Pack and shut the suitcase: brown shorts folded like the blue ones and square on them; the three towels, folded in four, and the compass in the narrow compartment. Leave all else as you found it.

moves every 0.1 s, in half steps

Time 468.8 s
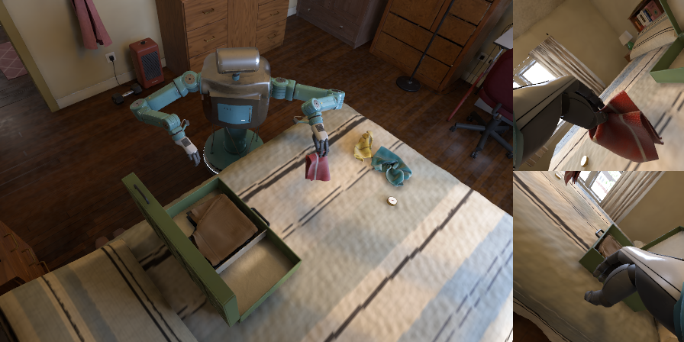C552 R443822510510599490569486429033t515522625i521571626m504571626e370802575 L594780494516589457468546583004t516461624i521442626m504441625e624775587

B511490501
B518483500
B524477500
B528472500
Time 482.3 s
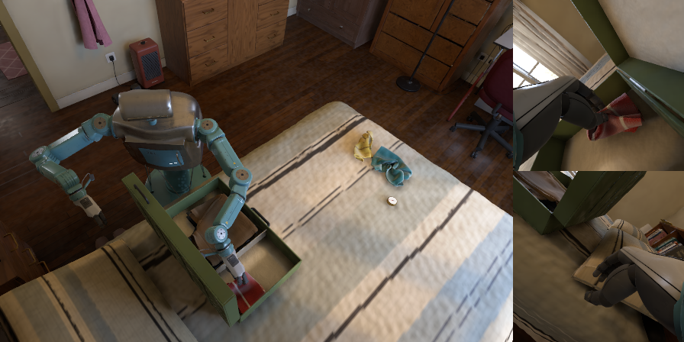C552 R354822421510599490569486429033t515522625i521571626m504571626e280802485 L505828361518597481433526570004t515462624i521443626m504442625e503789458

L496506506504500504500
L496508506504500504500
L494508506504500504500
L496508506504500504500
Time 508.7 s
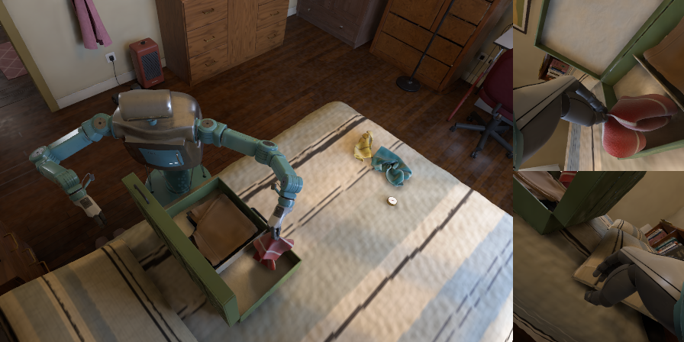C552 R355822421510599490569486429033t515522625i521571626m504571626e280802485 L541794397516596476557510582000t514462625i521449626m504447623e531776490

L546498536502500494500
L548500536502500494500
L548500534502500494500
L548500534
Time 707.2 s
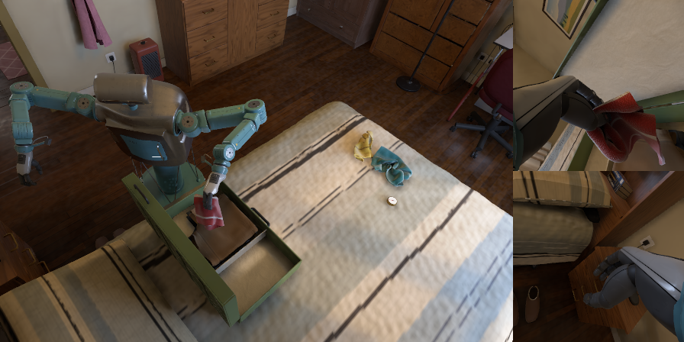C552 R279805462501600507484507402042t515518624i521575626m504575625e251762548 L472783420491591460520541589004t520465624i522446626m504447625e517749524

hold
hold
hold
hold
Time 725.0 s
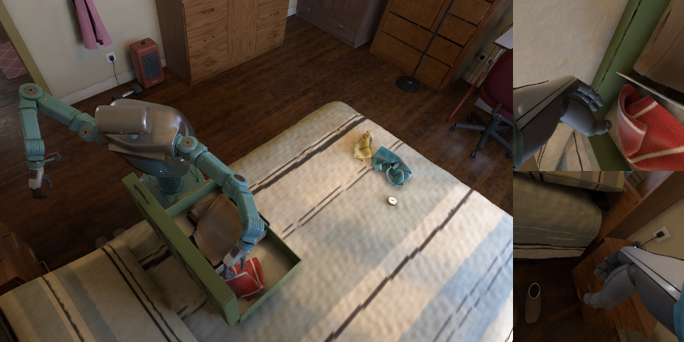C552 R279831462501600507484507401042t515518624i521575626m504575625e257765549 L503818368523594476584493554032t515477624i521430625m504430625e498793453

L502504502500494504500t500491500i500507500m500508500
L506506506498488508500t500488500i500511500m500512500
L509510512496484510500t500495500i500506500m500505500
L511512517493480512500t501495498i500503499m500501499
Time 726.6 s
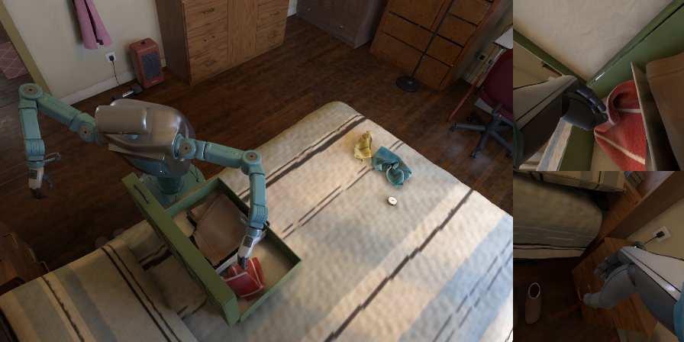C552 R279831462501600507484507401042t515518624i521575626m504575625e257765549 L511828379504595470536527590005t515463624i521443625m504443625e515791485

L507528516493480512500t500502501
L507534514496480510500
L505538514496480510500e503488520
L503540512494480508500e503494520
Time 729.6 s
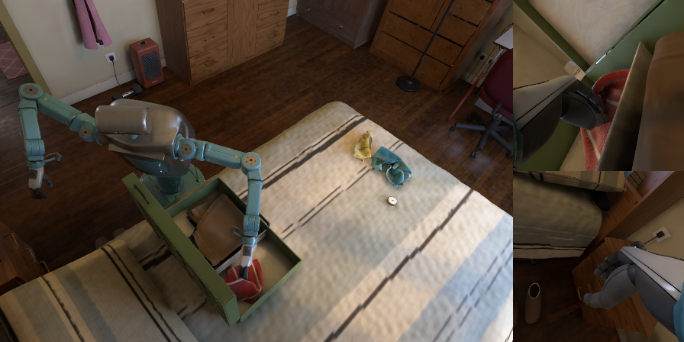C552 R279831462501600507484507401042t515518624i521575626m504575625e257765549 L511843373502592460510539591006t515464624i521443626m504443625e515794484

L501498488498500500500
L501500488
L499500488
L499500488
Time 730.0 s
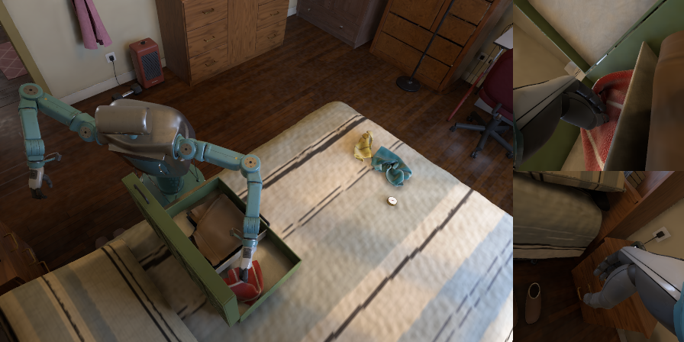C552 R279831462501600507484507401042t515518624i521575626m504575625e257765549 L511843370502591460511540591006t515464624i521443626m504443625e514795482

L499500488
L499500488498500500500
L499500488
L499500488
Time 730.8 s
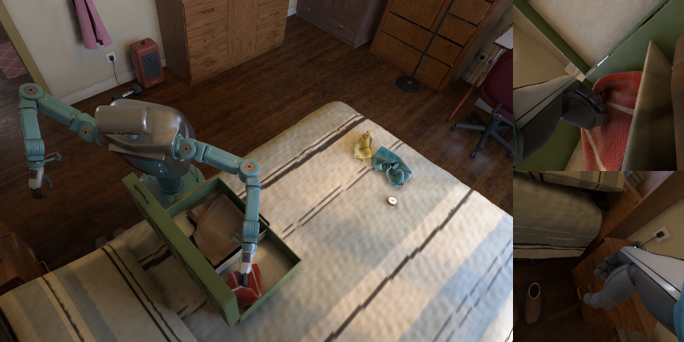C552 R279831462501600507484507401042t515518624i521575626m504575625e257765549 L510843365502591459510541591006t515464624i521443626m504443625e512799478

L499500488
L499498488
L499498488
L499498488
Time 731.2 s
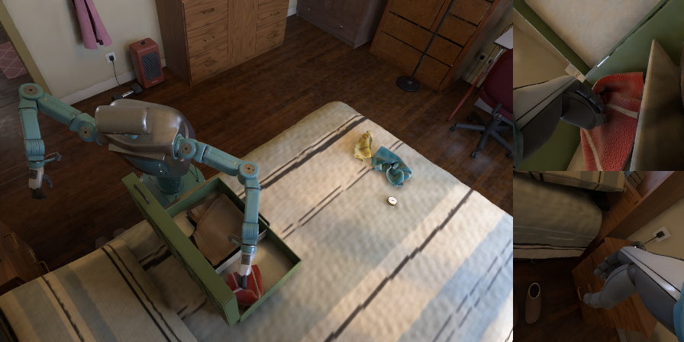C552 R279831462501600507484507401042t515518624i521575626m504575625e257765549 L510842363502591458511541590006t515464624i521443626m504443625e511801476

L499498488
L499500488498498500500
L499500488
L499500488
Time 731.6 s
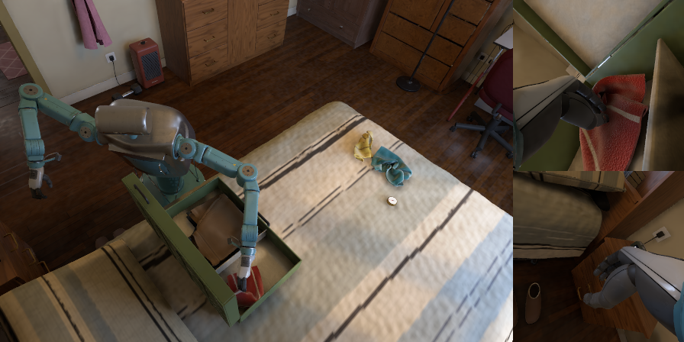C552 R279831462501600507484507401042t515518624i521575626m504575625e257765549 L510842360503590457510542590006t515464624i521443626m504443625e510802474

L501498488
L499500488
L499498488498500498500
L499498488
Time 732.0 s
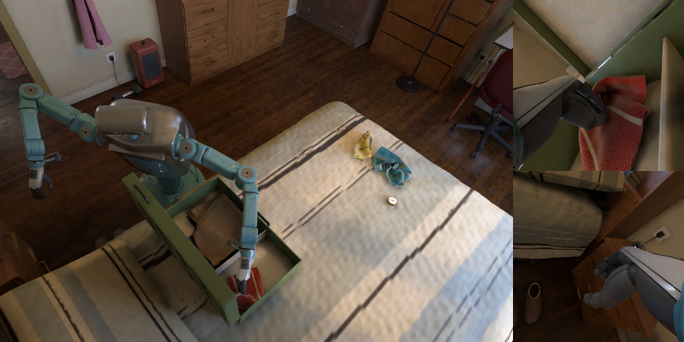C552 R279831462501600507484507401042t515518624i521575626m504575625e257765549 L509842358503590457510542590006t515464624i521443626m504443625e509804471

L498500490
L498500490
L501498488
L499498488
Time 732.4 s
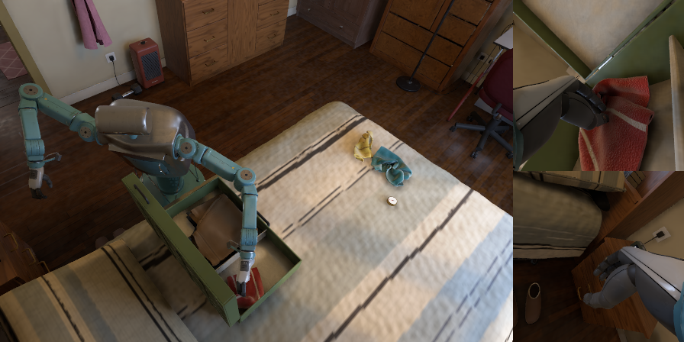C552 R279831462501600507484507401042t515518624i521575626m504575625e257765549 L509842355504590457511543590006t515464624i521443626m504443625e508805469

L497500488
L499500488498498498500
L499500488
L499498488
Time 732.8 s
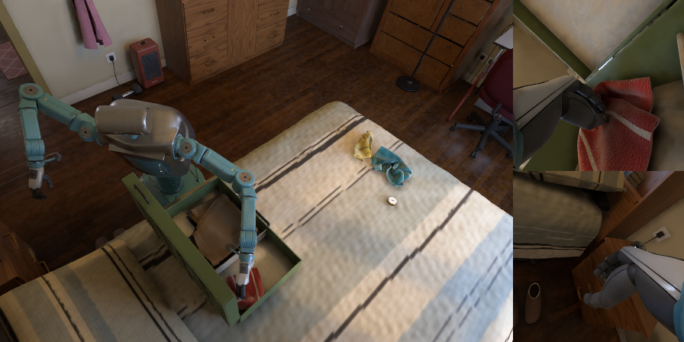C552 R279831462501600507484507401042t515518624i521575626m504575625e257765549 L509842353504590456510543590006t515464624i521443626m504443625e506806467

L501498488
L499498488
L499500488498500500500
hold
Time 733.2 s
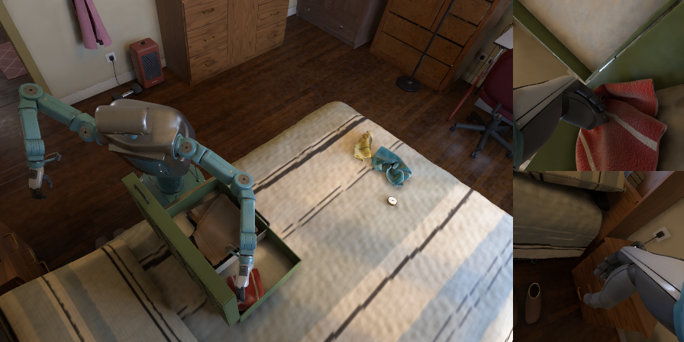C552 R279831462501600507484507401042t515518624i521575626m504575625e257765549 L509841350505589456510544589006t515464624i521443626m504443625e505807464

hold
hold
L500492502502500500500t500504500i500496500m500496500
L502484506504502498500t500510500i500490500m500490500
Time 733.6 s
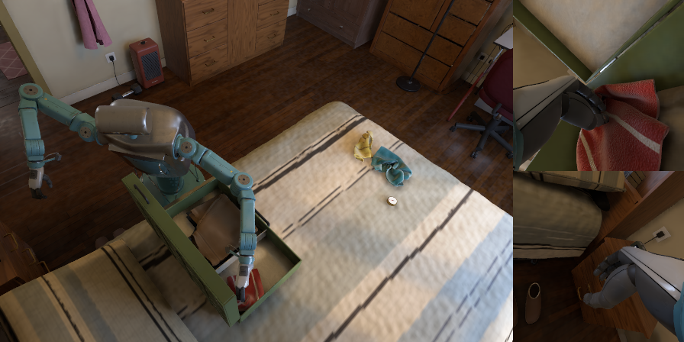C552 R279831462501600507484507401042t515518624i521575626m504575625e257765549 L509840350505590456510543590010t515466624i521441626m504441625e505807464

L502472508504502498500t500515500i500485500m500487500
L501468512504502498500t500517500i500483500m500483501
L503464512504504498500
L503464512506504500500m500493500
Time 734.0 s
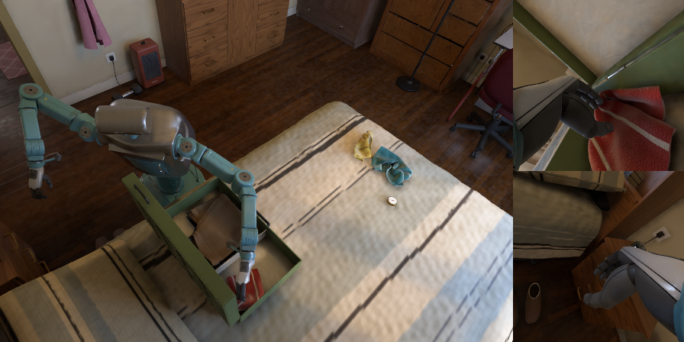C552 R279831462501600507484507401042t515518624i521575626m504575625e257765549 L509833353505591459513540591045t515483625i521423626m504423626e506804465

L501464512506504500500
L501464514506502498500
L503468518508502498500
L501472522510500500500
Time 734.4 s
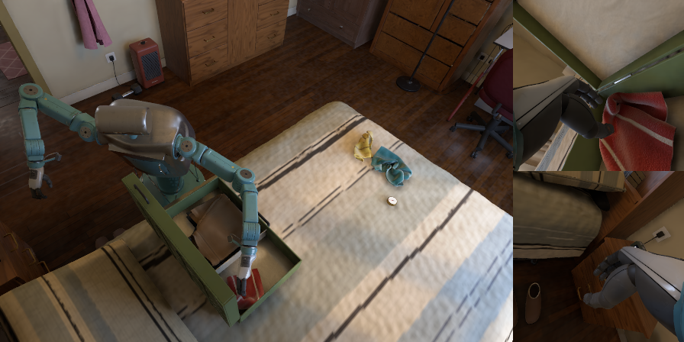C552 R279831462501600507484507401042t515518624i521575626m504575625e257765549 L510827356505593463515536592047t515484624i521422626m504422625e507801466

L499474524512500501500
L499472526512500501500
L499472526512500501500
L499474526512502499500
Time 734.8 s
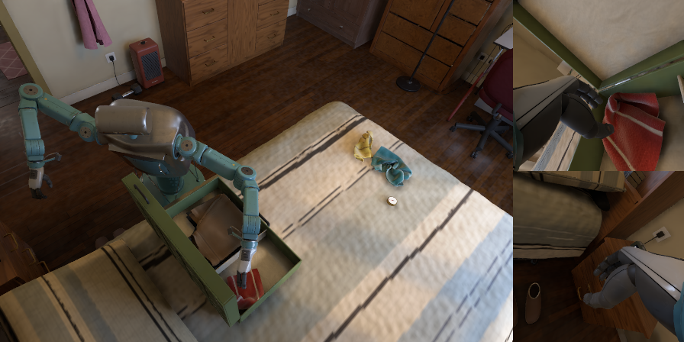C552 R279831462501600507484507401042t515518624i521575626m504575625e257765549 L509821362505596472515527595047t515484624i521422626m504422625e508798468

L499474524514502499500
L499474526514500501500
L497474526512500501500
L499474524512500499500
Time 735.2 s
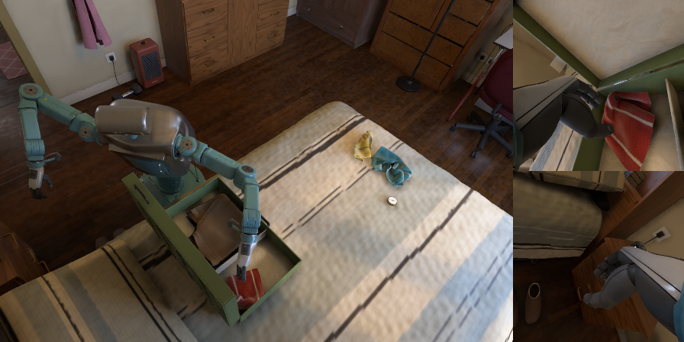C552 R279831462501600507484507401042t515518624i521575626m504575625e257765549 L509815368505598481515518597047t515484624i521422626m504422625e508796468

L499478520510500500500
L499484514508500500500
L500492508
hold
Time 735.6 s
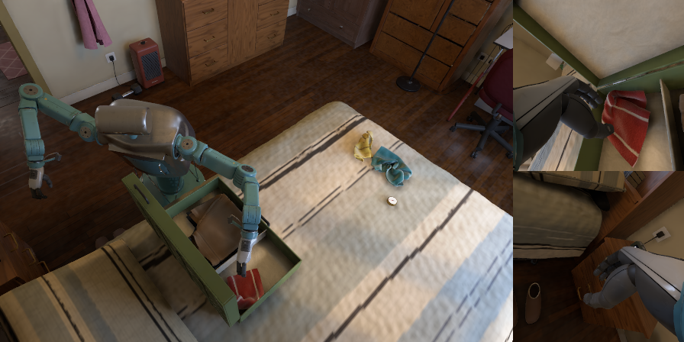C552 R279831462501600507484507401042t515518624i521575626m504575625e257765549 L509812371505599485515514598047t515484624i521422626m504422625e508795467

hold
hold
L502508502502494502500
L504516502502488502500
L506524504502480502500
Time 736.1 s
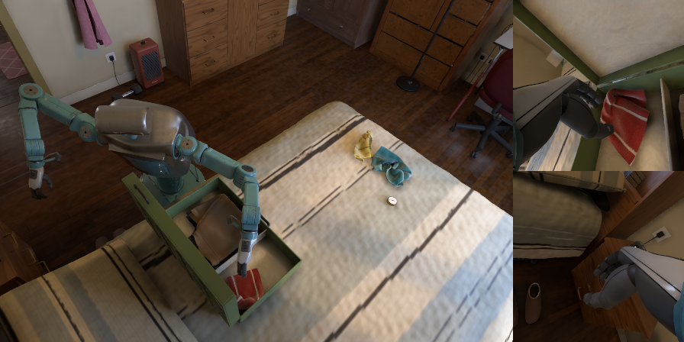C552 R279831462501600507484507401042t515518624i521575626m504575625e257765549 L509814371505599486511513599047t515484624i521422626m504422625e508795468

L508528504504476504500
L510532504504474504500
L510534504504472504500
L510534506504472504500
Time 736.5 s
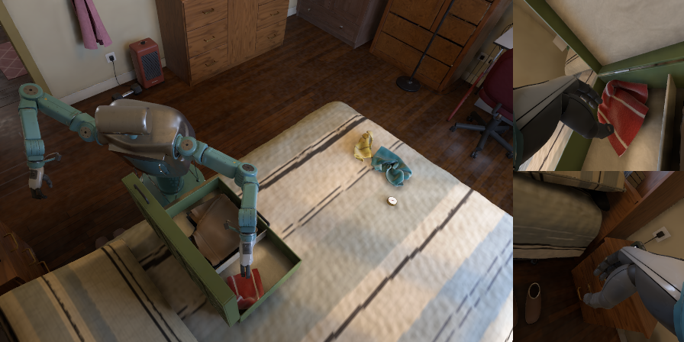C552 R279831462501600507484507401042t515518624i521575626m504575625e257765549 L511821372504599490492511599047t515484624i521422626m504422625e509796470

L510532506504472504500
L510532504506474504500
L508532504506474504500
L506526504504478504500
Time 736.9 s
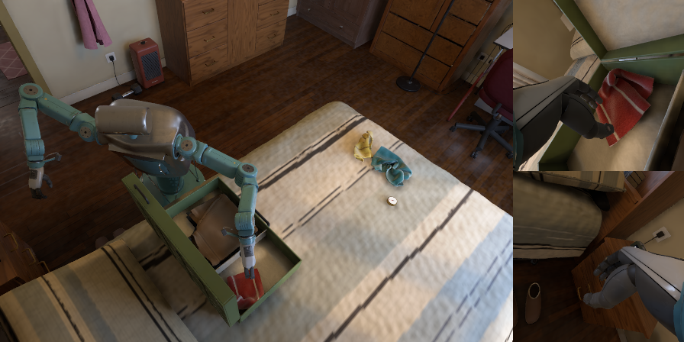C552 R279831462501600507484507401042t515518624i521575626m504575625e257765549 L513827373503600494474507596047t515484624i521422626m504422625e509797470

L506518504502484502500
L504510502
L502504500500496500500
hold
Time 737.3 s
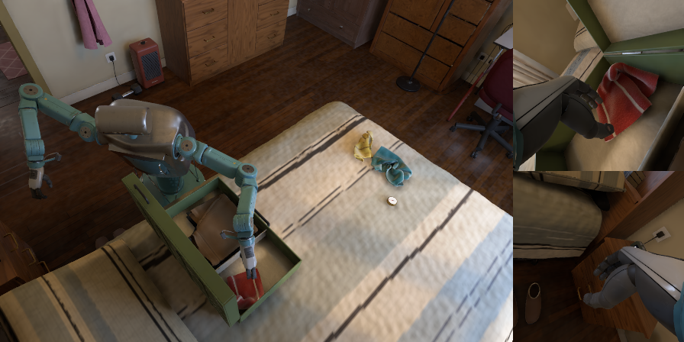C552 R279831462501600507484507401042t515518624i521575626m504575625e257765549 L514830374502600495464505593047t515484624i521422626m504422625e509798471

hold
L500502500
L500506500
L500510500
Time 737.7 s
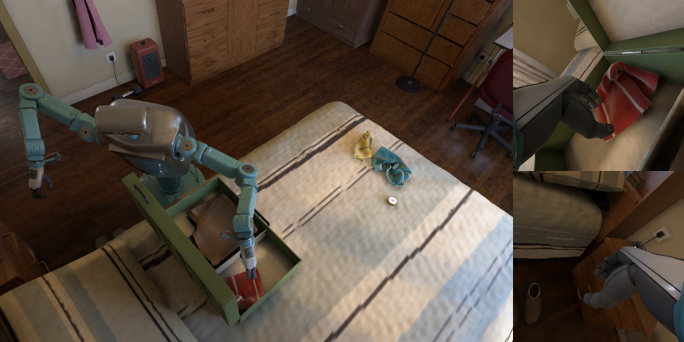C552 R279831462501600507484507401042t515518624i521575626m504575625e257765549 L514831374502600495464505593047t515484624i521422626m504422625e509798471

L500510500
L500510500
L500512500500498500500
L498514500
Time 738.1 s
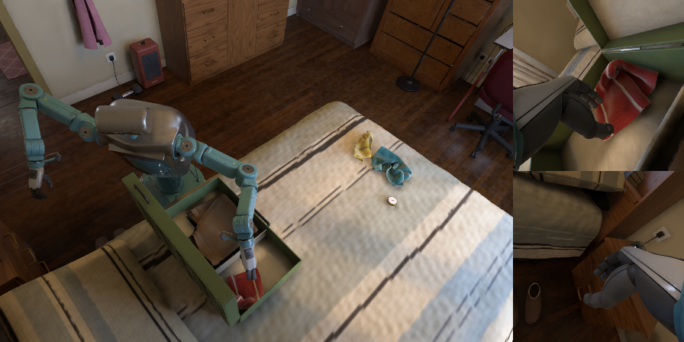C552 R279831462501600507484507401042t515518624i521575626m504575625e257765549 L514833374502600495463505593047t515484624i521422626m504422625e510798471

L498512500
L500512500
L500510500
L500512500500498500500
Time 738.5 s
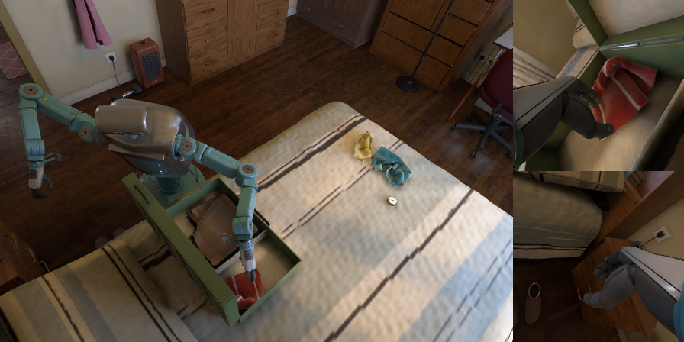C552 R279831462501600507484507401042t515518624i521575626m504575625e257765549 L514836374502600495463505593047t515484624i521422626m504422625e510799471

L500512500
L500512500
L500512500
L500512500e502494502
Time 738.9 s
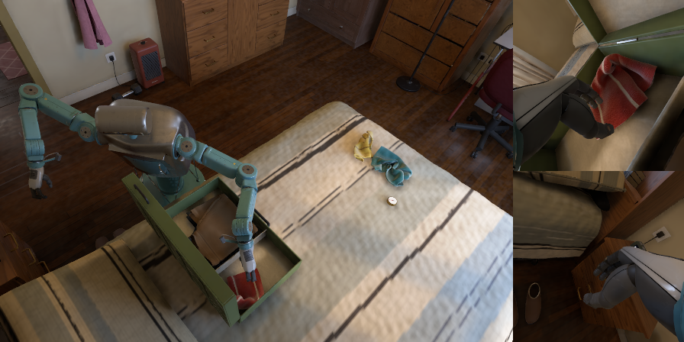C552 R279831462501600507484507401042t515518624i521575626m504575625e257765549 L514838374502600495462505593047t515484624i521422626m504422625e510799471

L500512500
L500510500500498500500
L500512500
L498512500
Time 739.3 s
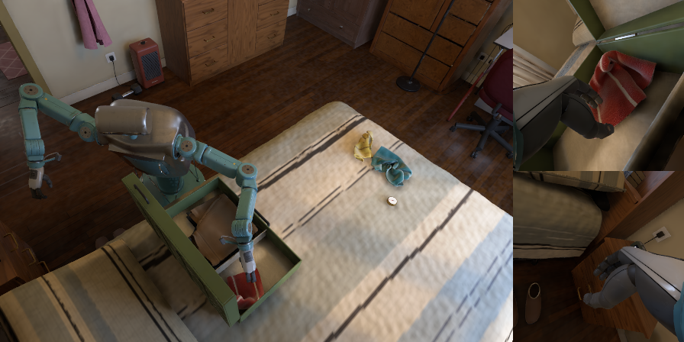C552 R279831462501600507484507401042t515518624i521575626m504575625e257766549 L514840374502600495462505592047t515484624i521422626m504422625e510799472

L500512500
L500510500
L500508500
hold
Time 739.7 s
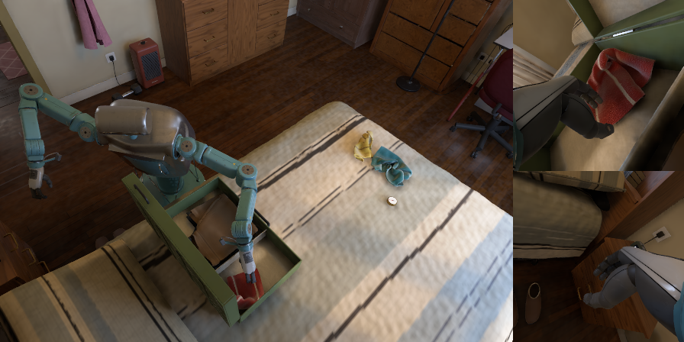C552 R279831462501600507484507401042t515518624i521575626m504575625e257766549 L514843374502600495462505592047t515484624i521422626m504422625e510799472

hold
L500498500500498500500
hold
hold
L500502500500502500500t500502500i500498500m500498500
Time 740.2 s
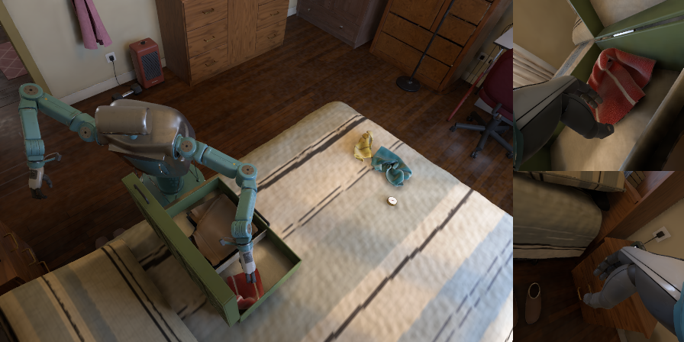C552 R279831462501600507484507401042t515518624i521575626m504575625e257766549 L514842374502600495461505592047t515484624i521422626m504422625e510799472

L500504500498504498500
L500508498494508498500t500502500m500498500
L498510498492510498500
L500510498492508498500
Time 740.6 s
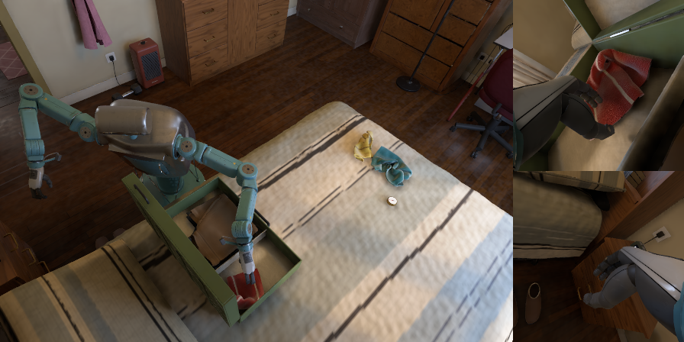C552 R279831462501600507484507401042t515518624i521575626m504575625e257766549 L514844374503600492466509593051t515486624i521420626m504420625e510799473

L500510498492508498500
L500510498494510498500
hold
L500502500498502500500
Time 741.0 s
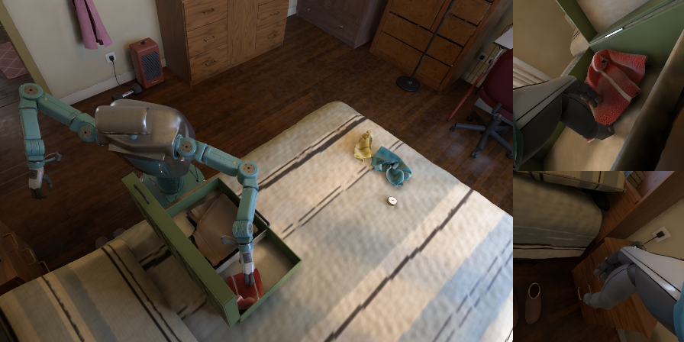C552 R279831462501600507484507401042t515518624i521575626m504575625e257766549 L514846373504599488471513595051t515486624i521420626m504420625e511799475

L500500500
hold
hold
L500502500
L500504500
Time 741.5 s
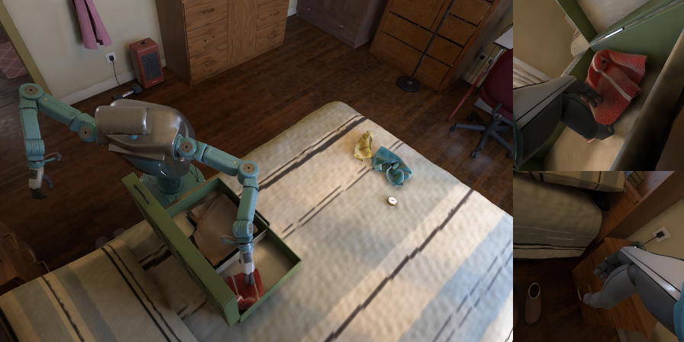C552 R279831462501600507484507401042t515518624i521575626m504575625e257766549 L514846373504599487471514595051t515486624i521420626m504420625e511799475

L500504500
L500504498
L500506498
hold
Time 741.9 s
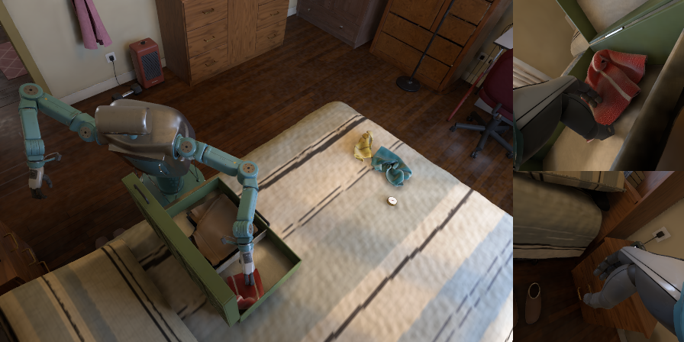C552 R279831462501600507484507401042t515518624i521575626m504575625e257766549 L514846373504599487471514595052t515487624i521420626m504420625e511799475

L500506500
hold
Lt501500500
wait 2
Lt500495500i500505500m500505500
hold
Li500505500m500505500
Lt500495500i500506500m500505500
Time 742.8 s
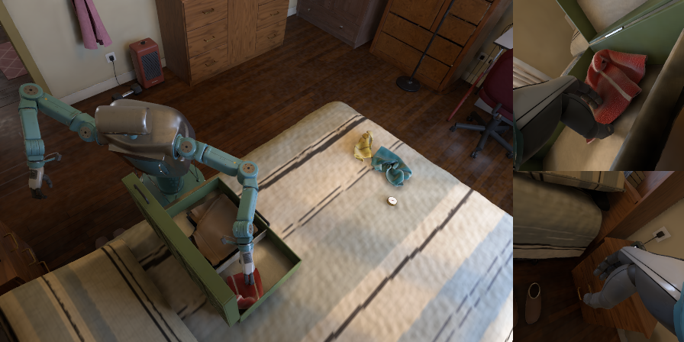C552 R279831462501600507484507401042t515518624i521575626m504575625e257766549 L514846373504599487471513595044t515484624i521424626m504425625e511799475

Li500506500m500505500
L500506500t500496500i500506500m500505500
Lt500495500i500506500m500505500
Li500506500m500505500
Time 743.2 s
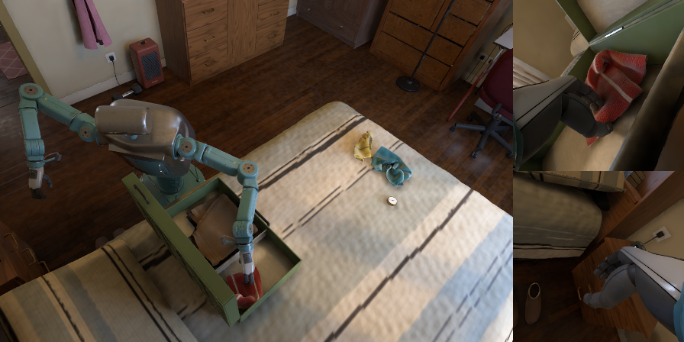C552 R279831462501600507484507401042t515518624i521575626m504575625e257766549 L513846373504599487471513595036t515481624i521430626m504430625e511799475

L500508500t500495500i500507500m500505500
Lt500495500i500507500m500505500
Lt500495500i500507499m500505500
Lt501495500i500508499m500505500
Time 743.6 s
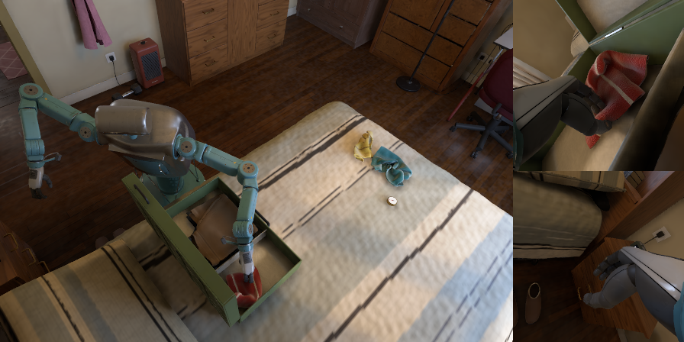C552 R279831462501600507484507401042t515518624i521575626m504575625e257766549 L513846373504599487471514595024t515476625i521437626m504437625e511799475

Lt501494500i500508499m500505500
Lt500494500m500505500
Lt500493500i500502499m500505500
Lt500492499m500506500
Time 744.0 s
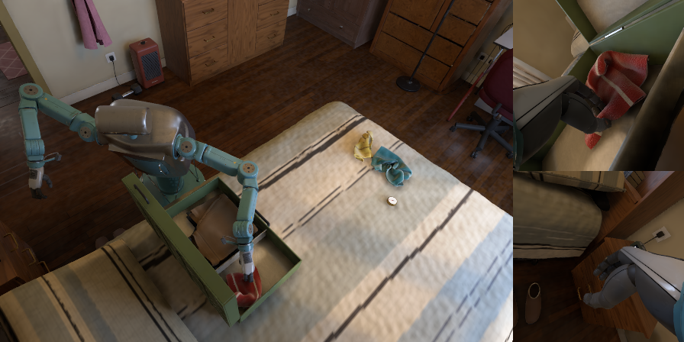C552 R279831462501600507484507401042t515518624i521575626m504575625e257766549 L513846373504599486471514595017t515474625i521441626m504442626e511799475

Lt500497499m500506499
Lm500506499
Lm500506499
Li500501500m500506500
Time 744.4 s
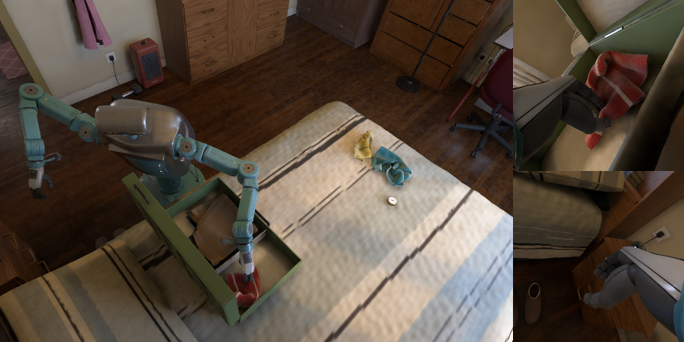C552 R279831462501600507484507401042t515518624i521575626m504575625e257766549 L513846373504599486471514595014t514473625i521440626m504447626e511799475

L502508500m500506500
Lt501493499i500503499m500502499
Lt502485497i500508498m500504497
Lt502479494i499512496m501506496
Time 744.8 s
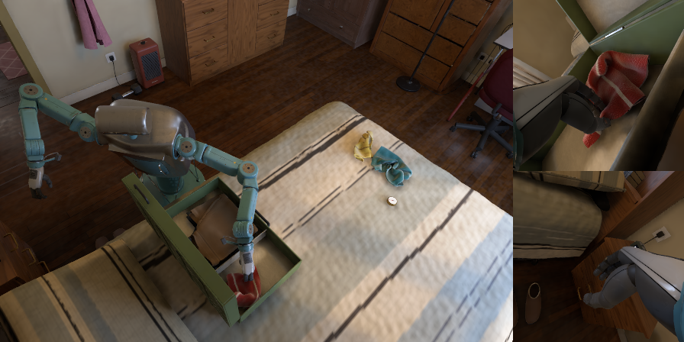C552 R279831462501600507484507401042t515518624i521575626m504575625e257766549 L514846373504599486471514595009t514470624i521442625m504449626e511799475

Lt502480494i499512496
Lm501507497
hold
Lt502483494i499509496
L498510502m500508496
hold
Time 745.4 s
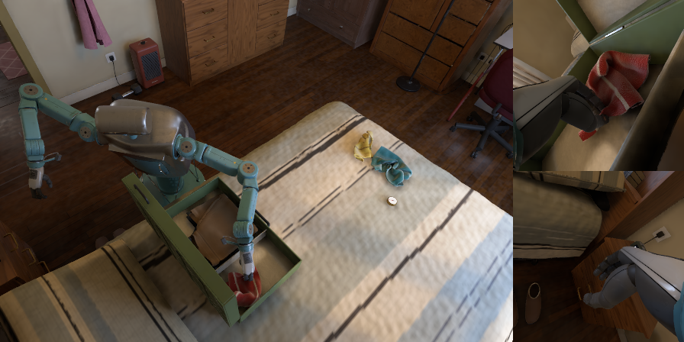C552 R279831462501600507484507401042t515518624i521575626m504575625e257766549 L514846373504599486471514595003t515466624i520446624m504450626e511799475

L500508500
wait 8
L500510502
hold
L500508502
hold
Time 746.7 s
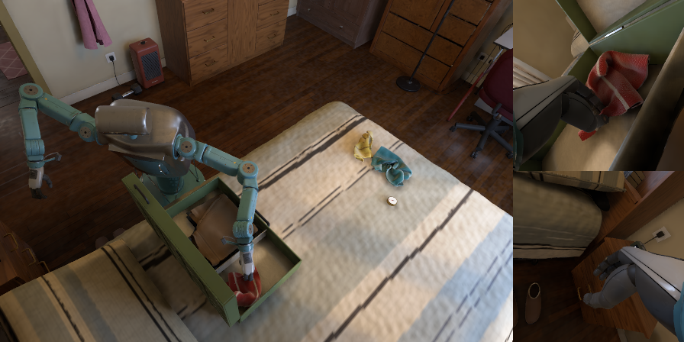C552 R279831462501600507484507401042t515518624i521575626m504575625e257766549 L514846373504599486471514595003t514465624i520446624m504450626e511799475

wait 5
L502498500500500500500
L502494500498502500500
L504484500496504498500
L504476500494504498500i500509497
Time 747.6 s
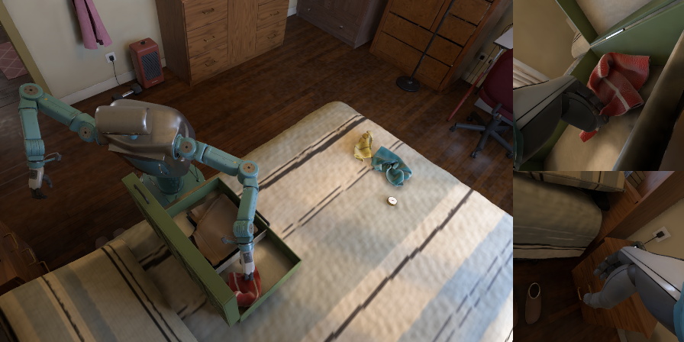C552 R279831462501600507484507402042t515518624i521575626m504575625e257766549 L514846373504599485472515595002t514465624i520446624m504450626e512798476

L502470500492504498500
L502470500492506500500
L504468498492506500500t502482494
L504470498494506498500i500509496m501509496
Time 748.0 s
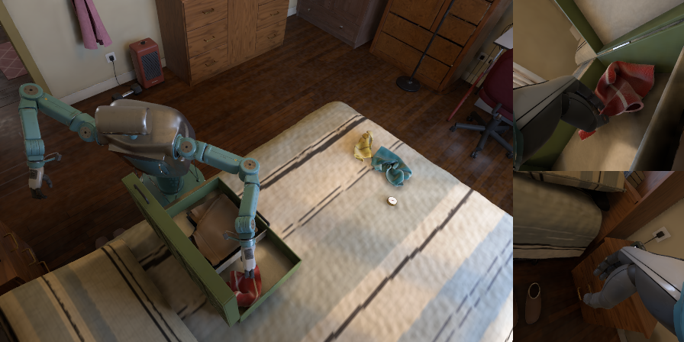C552 R279831462501600507484507401042t515518624i521575626m504575625e257766549 L515838372505598479477521595002t515466624i521447624m504449626e513796478

L502470498494506498500
L502470498494504498500
L504474500494504500500
L502482500494504500500
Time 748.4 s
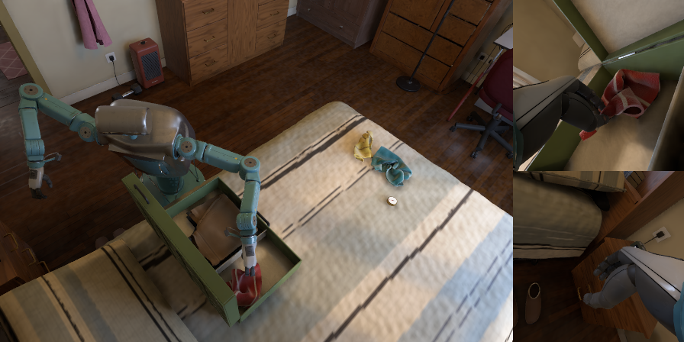C552 R279831462501600507484507401042t515518624i521575626m504575625e257766549 L515832372505597475480526595002t515466624i522447624m504449626e513795479

hold
L500498500
hold
hold
L502490500500502498500
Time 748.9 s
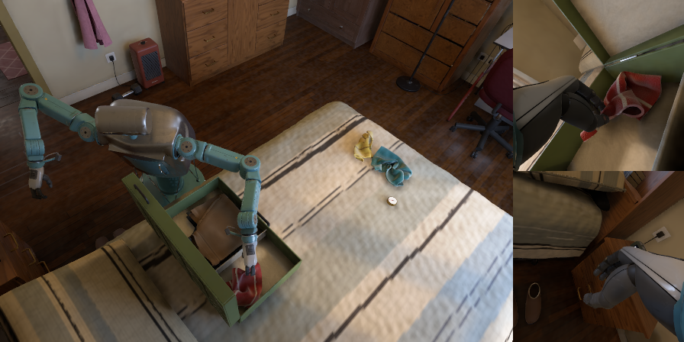C552 R279831462501600507484507401042t515518624i521575626m504575625e257766549 L516831372505596473482527594002t515465624i522447624m504449626e513795480

L502480500498506498500
L502468500498510496500
L504460502496512494500
L506456502496512494500
